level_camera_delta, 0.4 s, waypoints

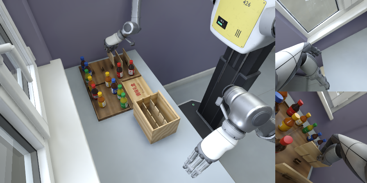R -188 801 1045, -26 91 33, -90 -11 -42, 0, tips 17 43 134, 18 57 135, 7 47 72, -11 45 64. L 216 631 246, 0 100 0, 81 0 58, 104, tips 9 10 133, 25 -112 135, 7 -113 135, -11 -113 131. Base. Camera 964, 0 76 65, 100 0 0

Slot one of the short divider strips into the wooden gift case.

R510420470500502499500t503530485i506470484m500501496r500501497 L500500500500500500500 B500500500
